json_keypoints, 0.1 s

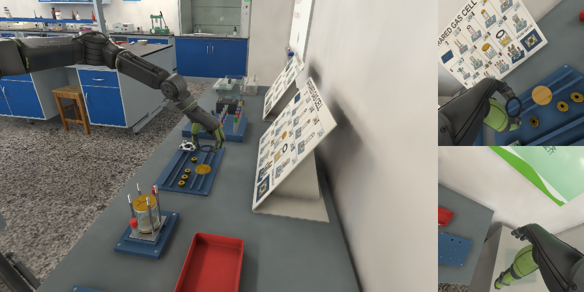R 502 -147 423, 0 0 -100, 100 0 0, 96, tips 15 -12 123, 21 106 124, 4 106 125, -13 107 122, -28 104 102. L 431 595 59, 1 0 -100, -97 -26 -1, 45, tips 15 -16 124, 24 -76 125, 7 -76 125, -10 -42 58, -22 -42 52. Base. Camera 787 -55 467, -38 79 -48, 90 44 1
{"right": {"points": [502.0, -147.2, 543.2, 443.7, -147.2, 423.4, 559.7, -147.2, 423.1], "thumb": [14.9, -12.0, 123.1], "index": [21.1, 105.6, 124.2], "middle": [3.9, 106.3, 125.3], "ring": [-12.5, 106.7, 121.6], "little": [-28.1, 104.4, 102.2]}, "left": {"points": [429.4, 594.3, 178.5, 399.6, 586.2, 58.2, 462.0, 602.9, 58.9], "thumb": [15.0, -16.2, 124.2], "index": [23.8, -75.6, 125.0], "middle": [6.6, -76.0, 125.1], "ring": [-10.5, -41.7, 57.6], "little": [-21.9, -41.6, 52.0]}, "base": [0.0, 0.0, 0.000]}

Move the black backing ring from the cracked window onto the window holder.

{"right": {"points": [501.9, -147.6, 543.3, 443.5, -147.4, 423.5, 559.5, -147.4, 423.1]}, "left": {"points": [429.1, 604.0, 148.7, 406.6, 598.8, 28.4, 454.7, 611.7, 29.1], "thumb": [16.0, -21.2, 124.2], "index": [23.8, -73.6, 125.0], "middle": [6.5, -72.4, 124.5], "ring": [-10.2, -41.6, 57.9], "little": [-21.3, -40.8, 52.7]}, "base": [0.0, -0.1, 0.000]}
